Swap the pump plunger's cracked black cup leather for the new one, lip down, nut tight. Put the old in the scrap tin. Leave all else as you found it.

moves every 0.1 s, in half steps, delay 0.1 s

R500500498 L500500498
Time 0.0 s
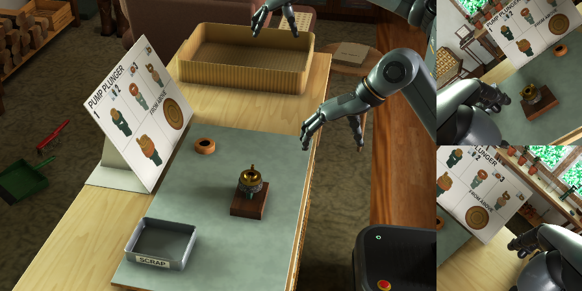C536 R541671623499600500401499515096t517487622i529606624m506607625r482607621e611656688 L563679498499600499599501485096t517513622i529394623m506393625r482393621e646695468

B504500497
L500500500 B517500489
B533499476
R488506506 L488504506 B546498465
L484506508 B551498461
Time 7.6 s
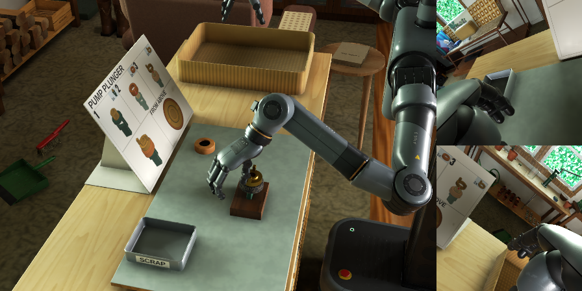C536 R518671649500600500404500529096t517487622i529606623m506607625r482607621e598656704 L508715503500600500592500539052t517484623i527415625m506415624r484415621e606708484

L543500533500504500500t499507500
R500500502 L526500551500504498500t501509501
L506500560500506498500t503509501
L480502559500506500500t506506501
L459504545500504500500t506503500
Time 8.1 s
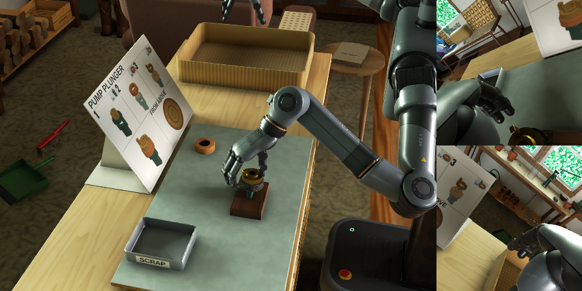C536 R519671649499600500404499529096t517487622i529606623m506607625r482607621e598656704 L515714513500600500594500535062t512493624i527415625m506415624r484415621e610710484

L447504520500504500500t507501500
L444502498500504502500t507497500
L451502473500504502500t504491501
L469502455500506502500t500490501
L494502444t498491500
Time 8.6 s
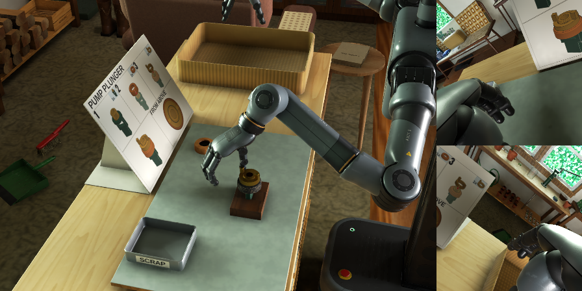C536 R518672650499600500404499530096t517487622i529606623m506607625r482607621e598657704 L503714514501600500595499530066t524497624i527415625m506415624r484415621e600706485

R502498496 L518500443500504502500t494494500
R502498496 L539500461500506502500t495498500
L549498482500506502500t494501500e550514494
L552500510500506500500t495507500
L545500533500506500500t497508500
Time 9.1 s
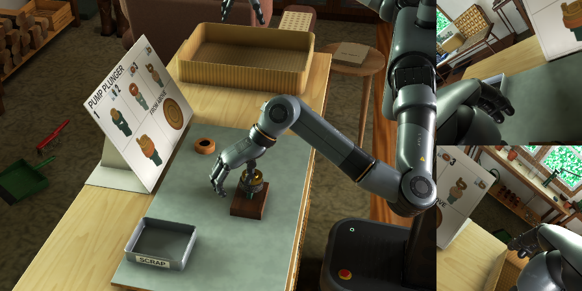C536 R518671649500600500404500529096t517487622i529606623m506607625r482607621e598657704 L510714504500600500596500526053t516484624i527415625m506415624r484415621e609709484

R502500504 L526500551500506498500t500509500
L504500560500506498500t504508500
L480500559500504500500t506504500
L461502545500504500500t507500500
L447502522500504500500t506496501
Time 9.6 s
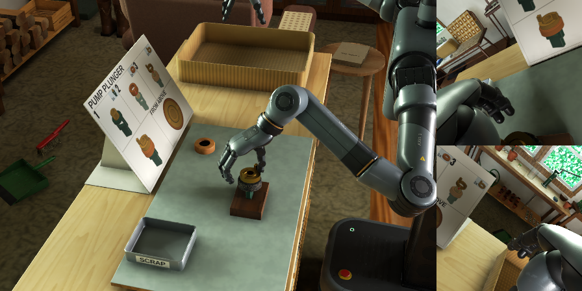C536 R519671650499600500404499529096t517487622i529606623m506607625r482607621e598657704 L513714517500600500598500521066t514498623i527415625m506415624r484415621e609709484

R498500498 L444502498502504502500t505495501
L451502473502504502500t502492500
L467502457500506502500t498490500
R500500496 L490502444t497491500
R500498494 L516502443500504502500t495495500
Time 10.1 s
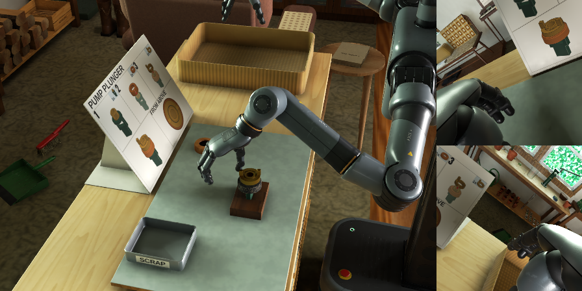C536 R518672650500600500404500530096t517487622i529606623m506607625r482607621e598657704 L502714513501600500599499516060t522492623i527415625m506415624r484415621e601705484

L539500459500506502500t495499500
L549498481500506500500t494501500
R502500502 L548500511500506500500t495507500e540508497
L541498529498506500500t497508500e530504497
R502500504 L523500527t500509501e512504500
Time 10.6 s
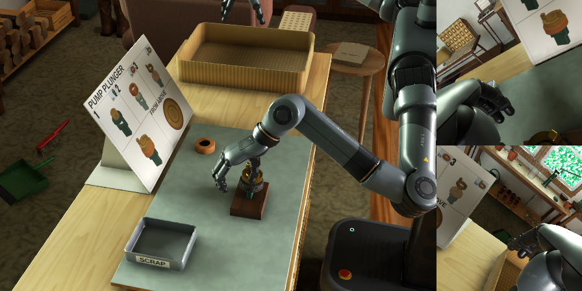C536 R518671649500600500404500529096t517487622i529606623m506607625r482607621e598656704 L512714507499600500599500512054t513485623i527415625m506415624r484415621e611709484

Lt503508501
Lt505505501
Lt506503500
Lt506501500
R500500500 Lt506499500
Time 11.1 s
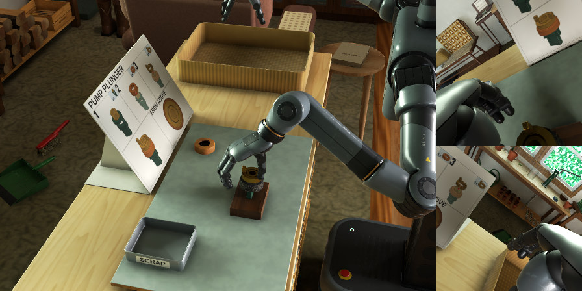C536 R519671649499600500404499529096t517487622i529606623m506607625r482607621e598657704 L514713509500600499599500511064t514495623i527415625m506415624r484415621e613709483

hold
Lt505497500
Lt505496501
hold
Lt504496501
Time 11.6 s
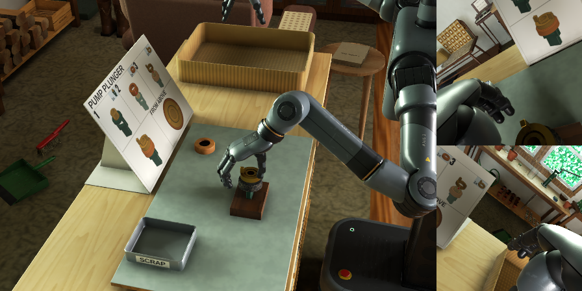C536 R519671650499600500404499529096t517487622i529606623m506607625r482607621e598657704 L514713509500600499599500511063t517494623i527415625m506415624r484415621e613709483

L498504516
L499504538502502500500t504496500
L490504550
L473504547500502502500t504495500
L457502531500502502500
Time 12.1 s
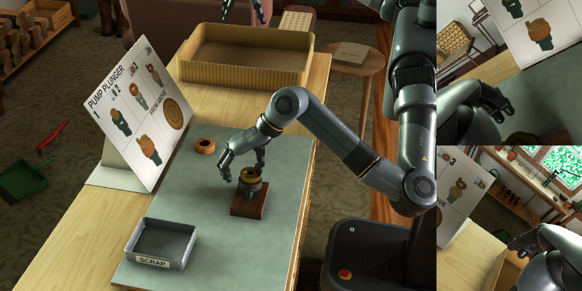C536 R519671650499600500404499529096t517487622i529606623m506607625r482607621e598657704 L513713516501600500600499509064t517495623i527415625m506415624r484415621e610709484

L446504512t503492500
L446502486500502502500t500489500
L457502465500504502500t497490500
R500500496 L481500451t496495500
R502498496 L506498446t495497500
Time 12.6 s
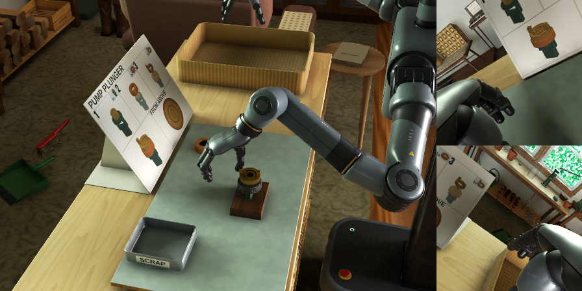C536 R518672650500600500404500530096t517487622i529606623m506607625r482607621e598657704 L502714515501600500600499506057t521488624i527415625m506415624r484415621e601705484

L529498455500502502500t495500500
L545498471500504500500
L552500494500504500500t497505500
L551500518500504500500t499508500
R502500504 L535500541t500509500
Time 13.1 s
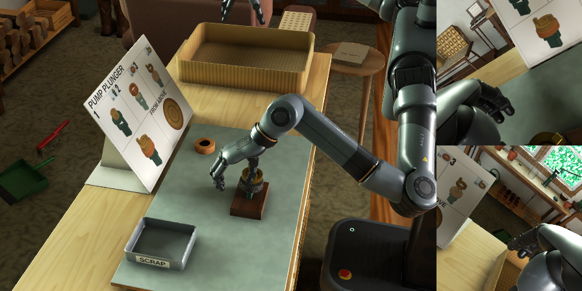C536 R518671649500600500404500529096t517487622i529606623m506607625r482607621e598656704 L511713507500600500600500504052t514484623i527415625m506415624r484415621e611709484

L518500557500502498500t502509500
L494502560500504498500t505506501
L470502553t506503501e466480495
L455502533502502500500t506500501
L446502512502502502500t506496501
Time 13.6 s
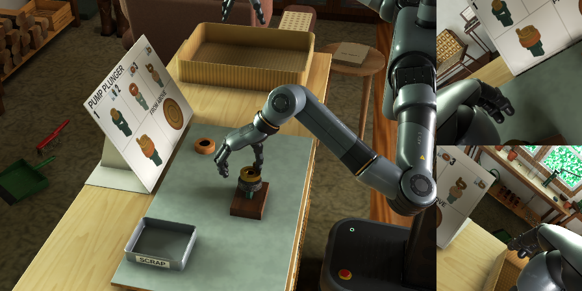C536 R519671650499600500404499529096t517487622i529606623m506607625r482607621e598657704 L511713520501600499600499501068t514499623i527415625m506415624r484415621e609708483

L448502486500502502500t504490501
L457504463500502502500t501489501
L478504449500504502500t498491500
R500498494 L504502442t496496500
L529498453500502502500t497500499
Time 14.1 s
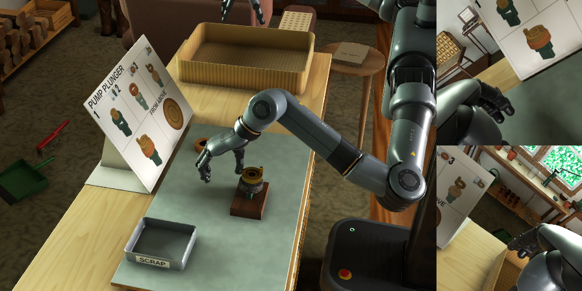C536 R518672650500600500404500530096t517487622i529606623m506607625r482607621e598657704 L502713513501600500600499498058t520490624i527415625m506415624r484415621e602704484

L545498473500502502500t496502499
L550498496500504500500
R502500502 L549500521t499505500
L535500539500502500500
L520500553500504500500t502502501
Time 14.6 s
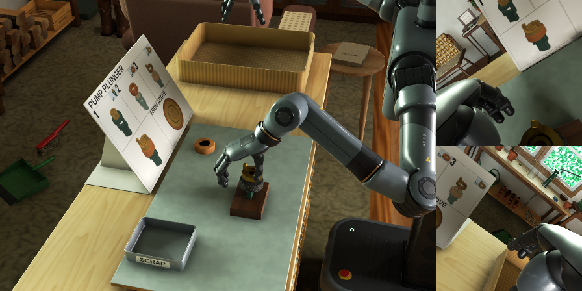C536 R519671649500600500404499529096t517487622i529606623m506607625r482607621e598656704 L514713510500600500600500496061t513493623i527415625m506415624r484415621e612709483

L496502556t504500501
L471502549500502498500t503498501
L485500526t503495500
L524500499t502493500
L543500481t501495500
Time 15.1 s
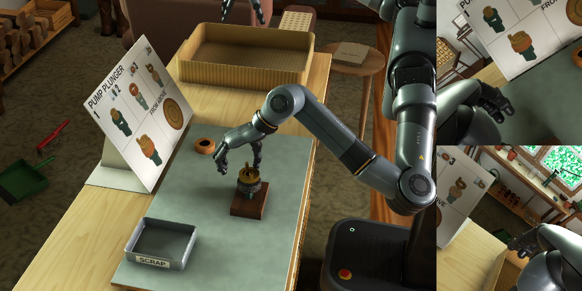C536 R518672650500600500404500529096t517487622i529606623m506607625r482607621e598656704 L513713521501600500600499494062t518493624i527415625m506415624r484415621e608708483

L531498471t499498500
L513504472t499500500
L503512476
L500512484
hold
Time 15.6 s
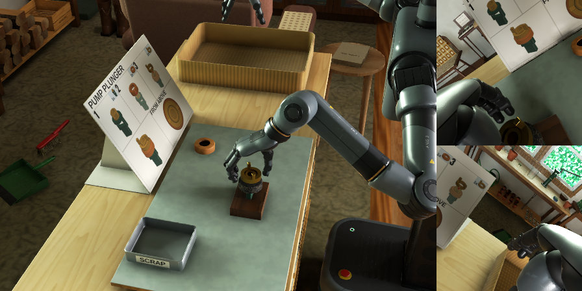C536 R518671650500600500404500529096t517487622i529606623m506607625r482607621e598656704 L519714514500600500600500494059t517491624i527415625m506415624r484415621e616711484

hold
hold
Lt499500500i500501500
Lt499494500i499506500m500506500r501506500
Lt500488500i499512500m500512500r501512500
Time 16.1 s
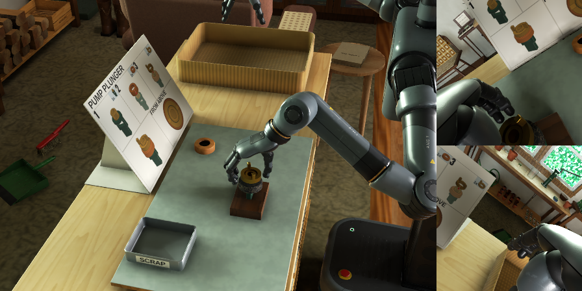C536 R518671650500600500404499529096t517487622i529606623m506607625r482607621e598656704 L519715514500600500600500494059t517491624i527416625m506415624r484415621e617712484

Lt500494500i499507500m500508500r501507500
Lt501494500m500500499r500503500
Lt501483497i499508499m500499499
Lt502472493i499514497m500504498
Lt502473493i499516497m500505499
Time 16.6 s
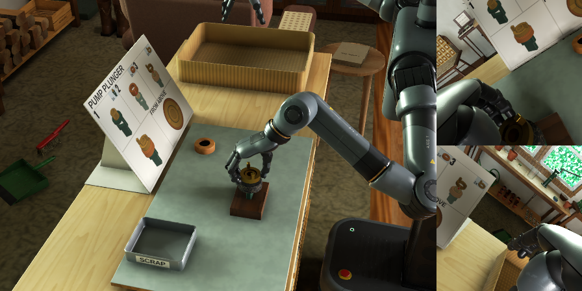C536 R518671649500600500404499529096t517487622i529606623m506607625r482607621e598656704 L519715514500600500600500494045t516483623i526421625m506422624r485424621e617712484

Lt503472493i498521496m500510499r500503500
L502500500t504473493i498522495r500505500
L502502500
L500502500500492500500i498521496e504494496
L500500500500480500500
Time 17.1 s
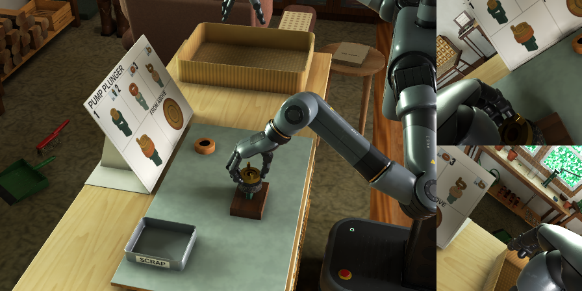C536 R519671650499600500404499529096t517487622i529606623m506607625r482607621e598656704 L519715514500600500600500495043t515481623i526422625m506423624r485428621e617712484

L500498498500470500500t505473493i498520496
L500498500500466500500t505474494
L500494500498464500500t505475494i498519496m500508498
L500488500498466500500
L500484500500474500500t504476494i498518497
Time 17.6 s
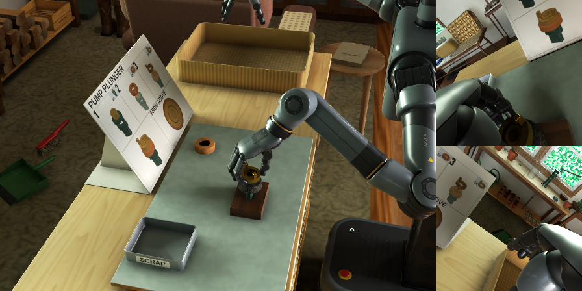C536 R518671649500600500404499529096t517487622i529606623m506607625r482607621e598656704 L519714514500600500597500524043t516482623i526421625m506423624r485429621e615710483

L500480502500484500500m500507498
L500484500500492500500
L500492500
L500496500
hold
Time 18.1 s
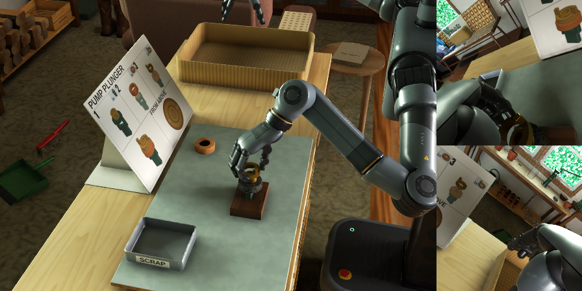C536 R518671649500600500404499529096t517487622i529606623m506607625r482607621e598656704 L519711514500600500594500535043t516482623i526421625m506423624r485429621e612708483

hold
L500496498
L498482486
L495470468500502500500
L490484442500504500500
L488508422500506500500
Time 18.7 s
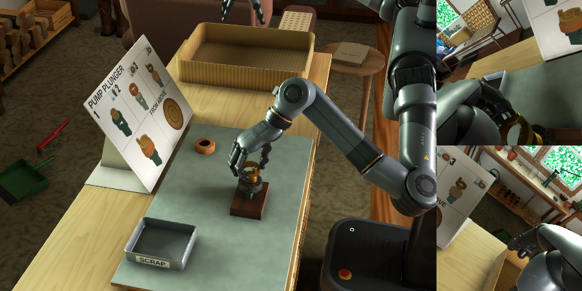C536 R518671650500600500404499529096t517487622i529606623m506607625r482607621e598656704 L518707510500600500594500534043t516482623i526421625m506423624r485429621e611707483

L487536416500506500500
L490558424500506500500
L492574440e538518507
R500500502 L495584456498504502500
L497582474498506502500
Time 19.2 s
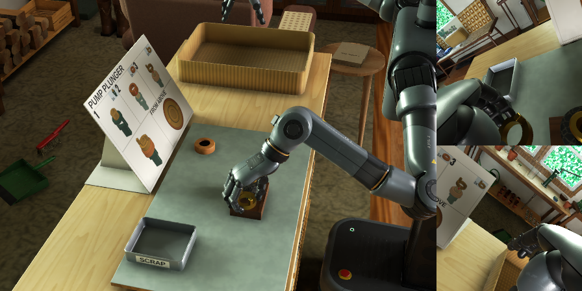C536 R518671649500600500404499529096t517487622i529606623m506607625r482607621e598656704 L515718490501600501596499529043t517482623i526421625m506423624r485429621e618711484

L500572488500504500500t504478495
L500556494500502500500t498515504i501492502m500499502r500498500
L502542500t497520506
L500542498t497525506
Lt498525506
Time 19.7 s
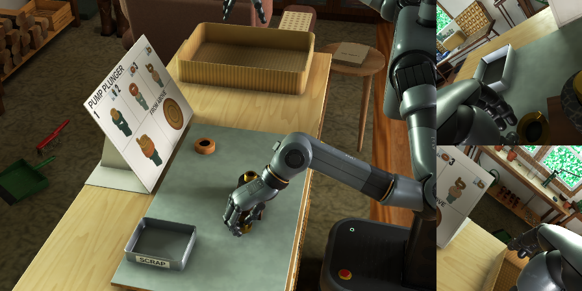C536 R520671650499600500404499529096t517487622i529606623m506607625r482607621e598656704 L515731487498600499597502526016t518462619i526430624m506428624r485427621e623715487

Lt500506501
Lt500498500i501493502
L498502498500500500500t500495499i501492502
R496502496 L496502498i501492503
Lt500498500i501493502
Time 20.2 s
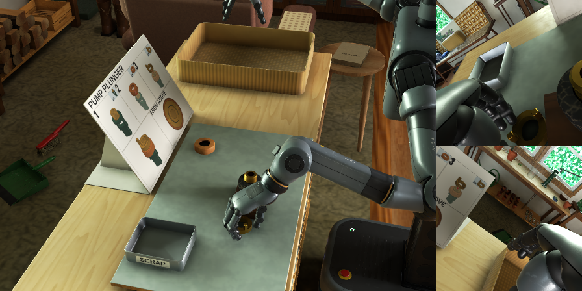C536 R519671650499600500404499529096t517487622i529606623m506607625r482607621e598656704 L514733487497600500597503526035t517481624i526430624m506428625r485427621e624716487

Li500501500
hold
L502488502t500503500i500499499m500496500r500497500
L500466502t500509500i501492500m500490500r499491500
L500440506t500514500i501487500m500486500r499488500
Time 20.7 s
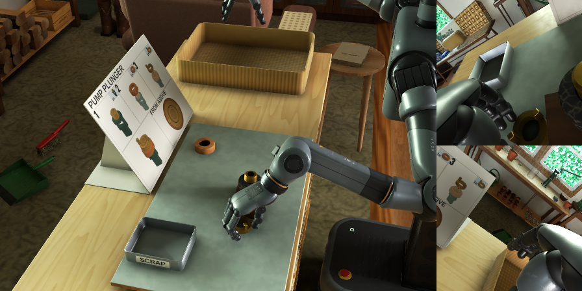C536 R519671650499600500404499529096t517487622i529606623m506607625r482607621e598656704 L514733487498600500597502526037t516479624i526426625m506427625r485426621e624716487

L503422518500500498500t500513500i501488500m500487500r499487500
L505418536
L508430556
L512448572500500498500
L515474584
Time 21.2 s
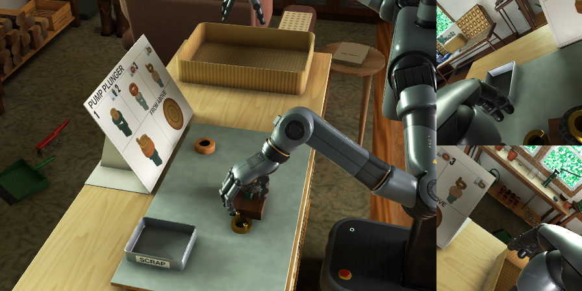C536 R519672650500600500404499529096t517487622i529606623m506607625r482607621e598656704 L515714494498600500597502526067t516495624i527412625m506411625r484411621e617711484

L515496584e488490496
L514516570
L512532550502500498500
L505544524
L502544506
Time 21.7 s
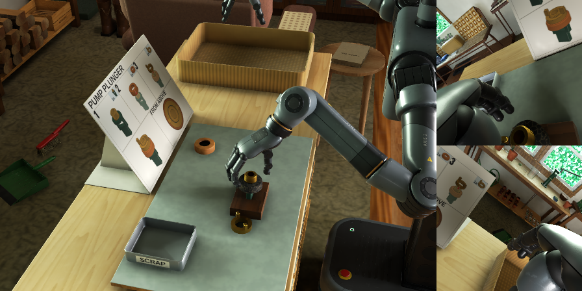C536 R519672650500600500404499529096t517487622i529606623m506607625r482607621e598656704 L519715513500600500597501526068t516495624i527411625m506411625r484411621e615710484

L500526500
L500506500
hold
hold
L500502498t500497500i500503500m500504500r500503500
L500504498t500491500i499508500m500509500r501509500
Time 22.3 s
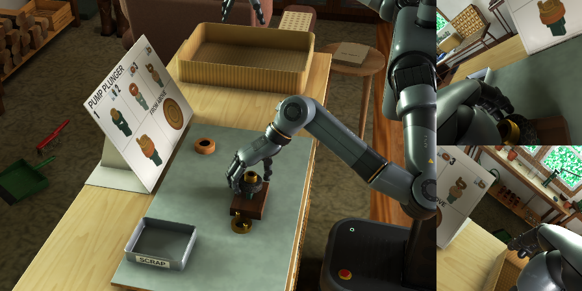C536 R518672650500600500404499529096t517487622i529606623m506607625r482607621e598656704 L519720514500600500597500526067t516495624i527411625m506411625r484411621e617712484

Lt500497500i500501500m500501500r500506500
Lt501487499i500506499m500503499r500505500
L500500500t500502500i500499500m500504500r500503500
L500498500t501492500i500505500m500504500r500504500
L500486500t501481497i499512499m500506499
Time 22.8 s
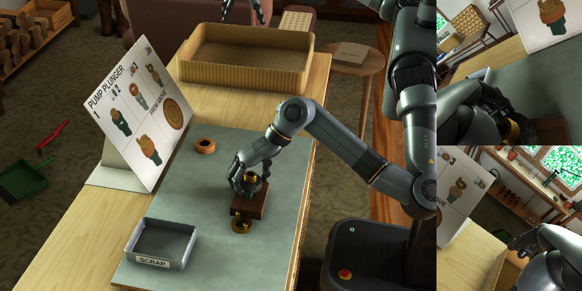C536 R518672650500600500404499529096t517487622i529606623m506607625r482607621e598656704 L519721514500600500597500526057t517490624i527416625m506417625r484419621e618712484

L500472500t502469494i499516498m500507498
L498454500t502471494m500508498
L496440498t503472494i499518498m500512498r500503500
L484450488500502500500t503475495i499517498m500512498
L467470475t503478496i499516498m500511498
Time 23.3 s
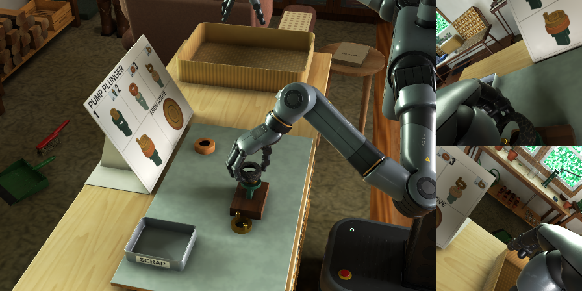C536 R519672650499600500404499529096t517487622i529606623m506607625r482607621e598656704 L518710514500600500597500526053t516486623i527417625m506417624r485423621e613709484

L445490460500504500500t503480497i499514499m500510499
L426506448t503482498i499512499m500509499e466472495
L418516442500504500500t502484498i499511499m500508499
L418522442500504500500t502485498m500507499
L420526442498504502500t501485498i499510499
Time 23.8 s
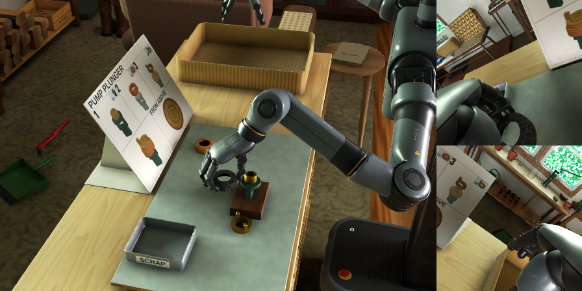C536 R518672650499600500404499529096t517487622i529606623m506607625r482607621e598656704 L501710501501600500598499522053t517487624i527417625m506418625r485424621e603703483

L420528442498504502500
L418530442500504502500t501484498
L420530442500504504500
L420530444498504504500
L422532446498504502500
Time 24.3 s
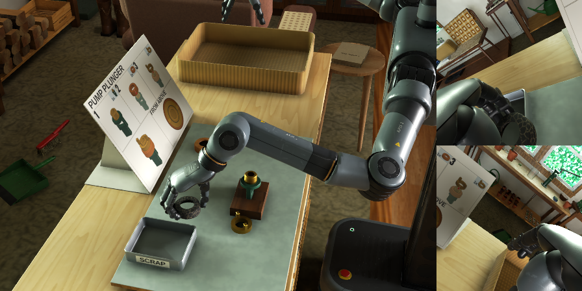C536 R518672650499600500404499529096t517487622i529606623m506607625r482607621e598656704 L479717485501600500598499518053t516487623i527417625m506418625r485424621e590698486

L428530450498504502500
L441526460500504502500
L465516477
hold
hold
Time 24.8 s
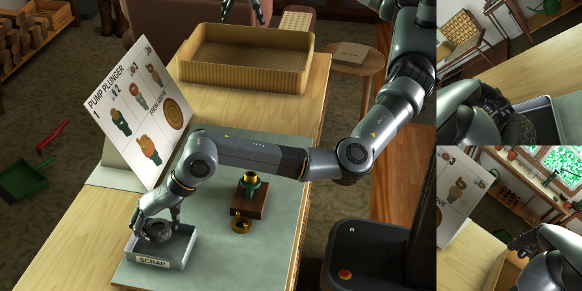C536 R518672650500600500404499529096t517487622i529606623m506607625r482607621e598656704 L464723475501600501599499515053t516487623i527417625m506418625r485424621e574694495

L502500502498500502500
hold
L498502500
hold
hold
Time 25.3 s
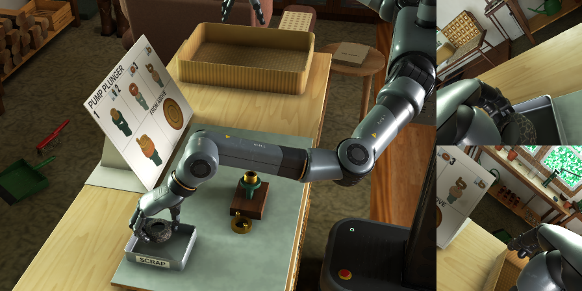C536 R518672650500600500404499529096t517487622i529606623m506607625r482607621e598656704 L464723475500600500599500515053t516487623i527417625m506418625r485424621e574694494

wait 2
L508528502
L512554504
L510556502
L504540500
L502522500
